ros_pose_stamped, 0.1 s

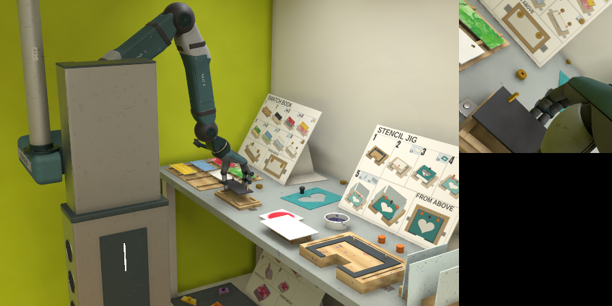R 63 -475 50, -2 -1 -100, 0 -100 1, 54, tips 15 12 124, 21 81 125, 4 81 126. Base. Camera -1524 456 683, 84 -48 -27, -50 -87 0
pose: {position: {x: 0.0634, y: -0.4748, z: 0.0499}, orientation: {x: 1.000, y: 0.000, z: -0.009, w: 0.006}}
gripper: {position: 0.0543}
thumb: {thumb_x: 0.0154, thumb_y: 0.0119, thumb_z: 0.1241}
index: {index_x: 0.0212, index_y: 0.0813, index_z: 0.1254}
middle: {middle_x: 0.0041, middle_y: 0.0811, middle_z: 0.1256}
base: {forward: 0.0000, left: 0.0000, turn_left: 0.000}

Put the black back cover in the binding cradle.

pose: {position: {x: 0.0548, y: -0.4755, z: 0.0313}, orientation: {x: 1.000, y: 0.007, z: -0.022, w: 0.011}}
gripper: {position: 0.0397}
thumb: {thumb_x: 0.0154, thumb_y: 0.0181, thumb_z: 0.1236}
index: {index_x: 0.0211, index_y: 0.0777, index_z: 0.1252}
middle: {middle_x: 0.0041, middle_y: 0.0784, middle_z: 0.1253}
base: {forward: -0.0001, left: 0.0000, turn_left: 0.000}
